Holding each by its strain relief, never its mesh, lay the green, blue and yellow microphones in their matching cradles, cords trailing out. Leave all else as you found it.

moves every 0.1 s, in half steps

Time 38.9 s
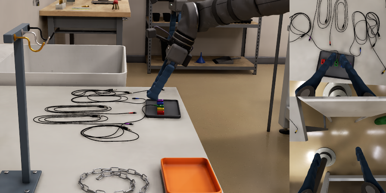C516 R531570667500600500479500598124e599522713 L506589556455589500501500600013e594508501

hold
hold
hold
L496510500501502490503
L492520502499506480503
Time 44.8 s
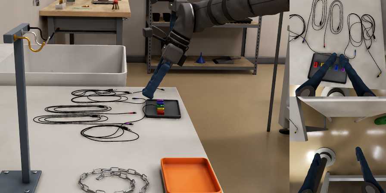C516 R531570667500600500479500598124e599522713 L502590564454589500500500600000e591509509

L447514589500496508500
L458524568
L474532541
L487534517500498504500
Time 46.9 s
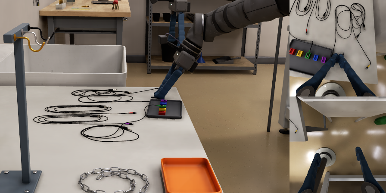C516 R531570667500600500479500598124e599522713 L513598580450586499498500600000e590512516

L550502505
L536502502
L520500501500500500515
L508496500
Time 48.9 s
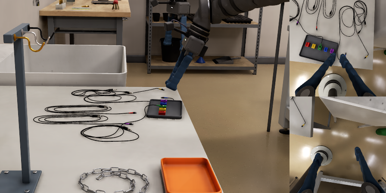C516 R530573658498600499455500589108e596526708 L521586574461592499498500600015e591502507

R489524407496428506460e477544441 L522474387
R489522407496428506460e479546437 L526486377
R491524407494428506460 L525490373
R491522409494426506460 L524492375e553488405
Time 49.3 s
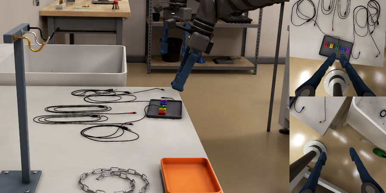C516 R528576643496600495423500564083e592533698 L525582555465594500498499600015e598500491

R491524409494426504460 L522494381e555490413
R491524409494426504460 L519496399
R491524409494428504472 L516496419
R493524411494428504500 L511496448
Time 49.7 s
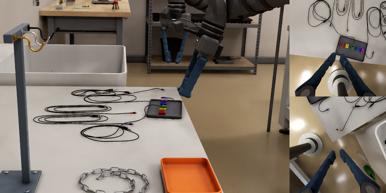C516 R526580628498599490404501527015e589539686 L528582537465594500498499600015e606498478

R493522411494428502500
R491522411492428502500
R490522413492426500500e487516409
R492522413492426500500
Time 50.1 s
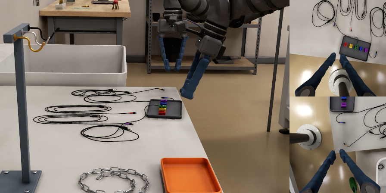C516 R525584613503599486401501485015e586541673 L529581534466594500498499600015e608498476

R492524413494426500500
R492524413494428500500
R490522415494428500500
R492522415494428498500
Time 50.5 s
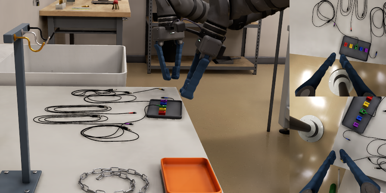C516 R524588601510598485413501451015e583541656 L529581534466594500498500600015e608498476

R490522417494428498500
R492522423494432498500
R491518433496440498500
R494512456498460500500
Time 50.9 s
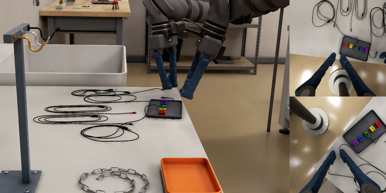C516 R522592586519597488443501418015e581532637 L529581534466594499498500600015e608498476

hold
hold
hold
hold
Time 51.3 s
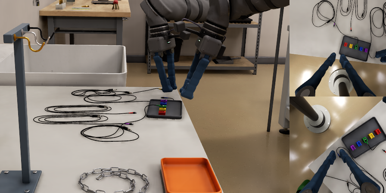C516 R522592584520597489450500413015e581529632 L529581534466594500498500600015e608498476

hold
R498516502500504500500
R496532502500506500500
R496540502500506500500
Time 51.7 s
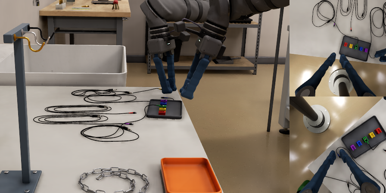C516 R521594584519597489449500414015e582529632 L529581534466594500498500600015e608498476

R498536500
R498524500
hold
hold
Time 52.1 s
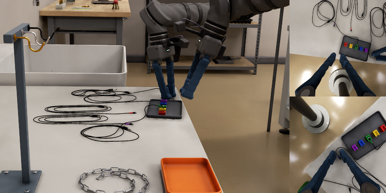C516 R521598584519597489448500415015e582529630 L529581534466594500498500600015e608498476

hold
R500506500500500500493
R500506500500500500493
R500506500500500500493
R500506500500500500493
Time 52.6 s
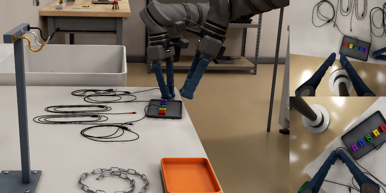C516 R521599584519598489448500415003e582529630 L529581534466594500498500600015e608498476

R500504500500500500495
hold
hold
hold
hold
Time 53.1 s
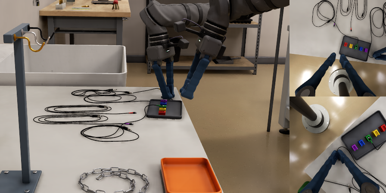C516 R521599584519598489448500415000e582529630 L529581534466594500498500600015e608498476

hold
R496502500498516500500
R492502500498530500500
R490502499498542498500
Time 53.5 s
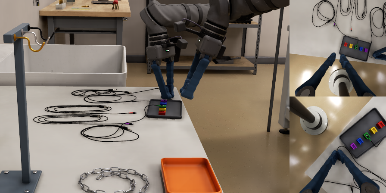C516 R520599584518597486440500420000e582530632 L529581534466594500498500600015e608498476

R488502499500546498500
R488502499500548498500
R488502501500548500500
R488502503500548500500
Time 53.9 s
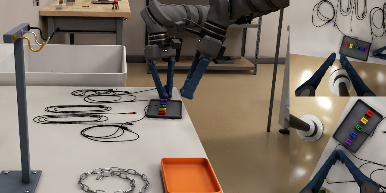C516 R518599583514597482421500439000e582533635 L529581534466594500498500600015e608498476

R488502503500548500500
R490502503498548500500
R490502503498548500500
R492502504498548500500
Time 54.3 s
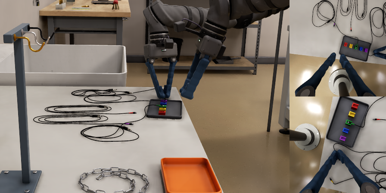C516 R517599584508597478407500462000e583537639 L529581534466594500498500600015e608498476

R492504506500548498500
R492504506500546498500
R492504508500546498500
R494504508500548500500
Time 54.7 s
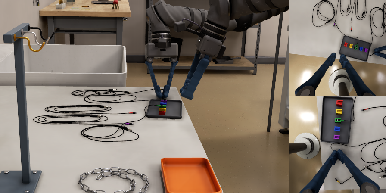C516 R515599584503597476401500488000e584541643 L529581534466594500498500600015e608498476

R494504508500548500500
R494504508500548500500
R494504508500546500500
R493504510500546500500
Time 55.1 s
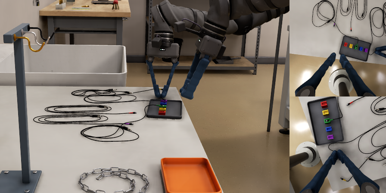C516 R514599585496597476401500515000e585544646 L529581534466594500498500600015e608498476

R496504508500548500500
R496504508500548500500
R495504510500548500500
R497504510500548500500
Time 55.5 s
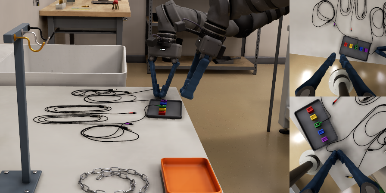C516 R513599586490597478409500541000e587547649 L529581534466594500498500600015e608498476

R497504510500548498500
R499504510498546500500
R499504510498546500500
R499504512500546500500e505510512
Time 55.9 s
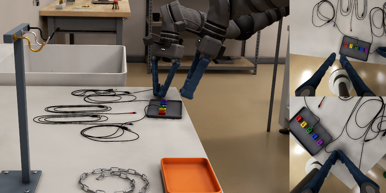C516 R513599587484597481423500563000e588549650 L529581534466594500498500600015e608498476

R499504512500548498500
R499504512500548498500
R501504510500548500500
R503504510500548500500
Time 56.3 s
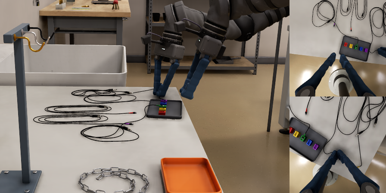C516 R513599589480597485443500582000e589551651 L529581534466594500498500600015e608498476

R503504510500548500500
R505504510500546500500
R505504510500546500500
R508504508500546500500
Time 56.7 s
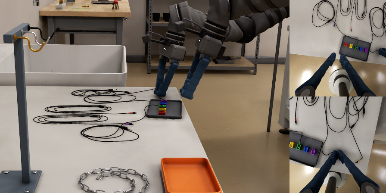C516 R514599591476597491466500594000e590552651 L529581534466594500498500600015e608498476

R510504509500548500500
R510504509500548500500
R512504509500548500500
R512504509500546500500
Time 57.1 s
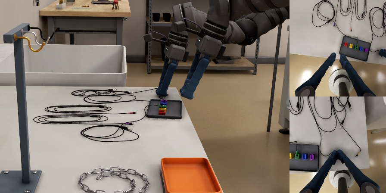C516 R515599592474597498493501600000e591554649 L529581534466594500498500600015e608498476

R512504507500544500500
R508504506502532500500
R504504502502518500510
R502504500500506500509
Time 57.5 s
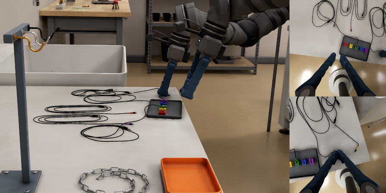C516 R516599593474597503510500600000e592555647 L529581534466594500498500600015e608498476

R502504500
R502504500500500500500
hold
hold
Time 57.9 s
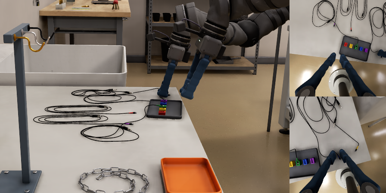C516 R516598592474596502510501599014e592555646 L529581534466594500498500600015e608498476

R500504504
R500496504
R500490504
R500488502
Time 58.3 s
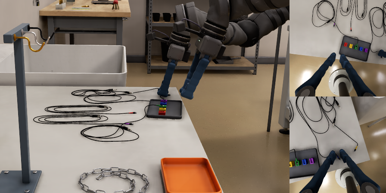C516 R516598593474597503510500599015e592555647 L529581534466594500498500600015e608498476

hold
hold
hold
hold
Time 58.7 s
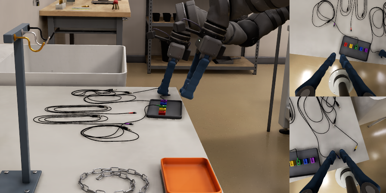C516 R516597593474597503510500599015e592555646 L529581534466594500498500600015e608498476

hold
R502482506500490496500 L495504520500500498500
R501464512500480492500 L490508542
R503442526501472488500 L482514571500498496500
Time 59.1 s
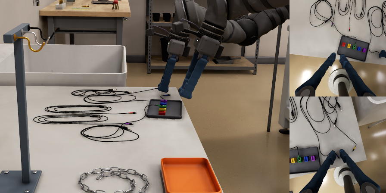C516 R516593594476597501504500600015e592554647 L528582538466594500498500600015e606499478

R506434540501468486500 L477518591500496496500
R511438567501474488500 L476520607500494496500
R515448593500482492500 L474522615500494496500
R520462609 L474522617500494496500
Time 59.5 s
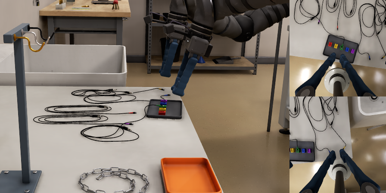C516 R518584605482598498490500599015e590552653 L524585555469595499495500600015e597500492

R522468617e506496610 L472522619500494496500
R522472621e505480628 L472522619500494496500
R522474621e505462642 L472522621500496496500
R524474621 L474522617500496496500
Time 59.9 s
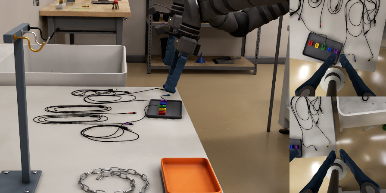C516 R521579622482598498489500599015e591550673 L520589572472596498492500600015e590504511

R524474621 L474520613500496496500
R526474621 L479518597500496496500
R524474621e535480598 L482514577500496498500
R524472619e537480590 L490510548
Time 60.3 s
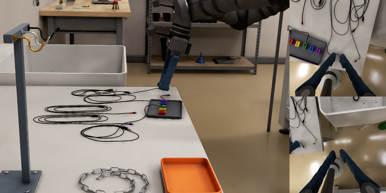C516 R526574645482598498489500599015e595546692 L516592590475597497489500599015e587508531

R522474613e538480580
R519478597e535482568
R514482577e527484551 L500500502
R508488548
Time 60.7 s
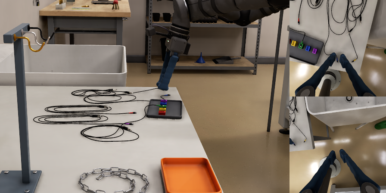C516 R529571660482598498489500599015e601543704 L516592591474597497489500599015e587509534

hold
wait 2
R500500502
hold
L500508500
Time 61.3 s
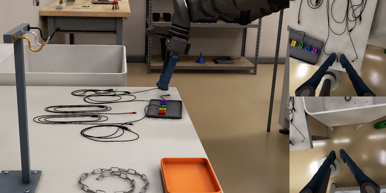C516 R529570662483598498489500599015e602542706 L516592591474597497489500599015e587509534

L498524498500498500500
L500536498e502516508
L500540500e501516510
L500530500
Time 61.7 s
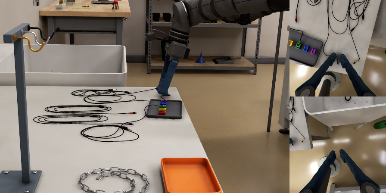C516 R529570662483598498489500599015e602542706 L515597591475597497488500599015e588511535

L500518502
hold
L500508500500500500493
L500508500500500500493
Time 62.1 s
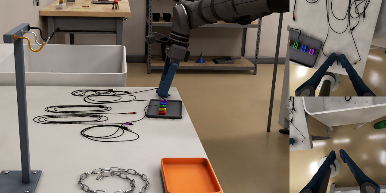C516 R529570662483598498489500599015e602542706 L515598591474597497488500599014e588512536

L500508500500500500493
L500506498500500500492
hold
hold
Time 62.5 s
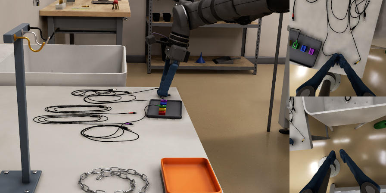C516 R529570662483598498489500599015e602542706 L516599591474597497488500599000e588512536

hold
hold
L512504499500502500500
L526504499500504500500
L540506500500508500500
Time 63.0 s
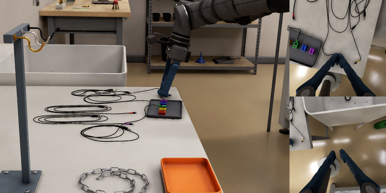C516 R529570662483598498489500599015e602542706 L516599591474597497488500599000e588512534

L546506500500508498500
L546506500500508498500
L546508500500506498500
L542508500
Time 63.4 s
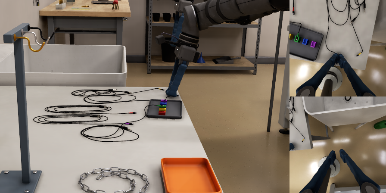C516 R529570662483598498489500599015e602542706 L523598591473596498493500600000e588510528

L538508502
L534508502
L530508502
L522506501
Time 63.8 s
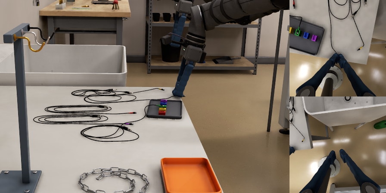C516 R529570662483598498489500599015e602542706 L529599592474597499494500600000e588509526

hold
hold
hold
hold
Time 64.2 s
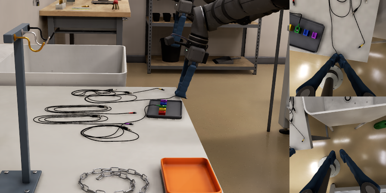C516 R529570662483598498489500599015e602542706 L530599592474597499494500600000e588509525

hold
L500500500
hold
hold
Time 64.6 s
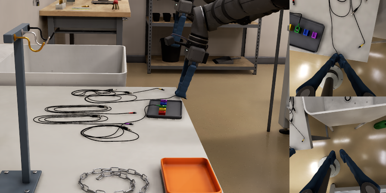C516 R529570662483598498489500599015e602542706 L530599592474597499494500600000e588509525

hold
hold
hold
hold
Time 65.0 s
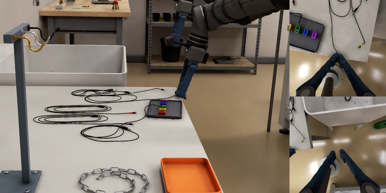C516 R529570662483598498489500599015e602542706 L530599592474597498494500600000e588509525

hold
hold
L500500500500500500515
hold
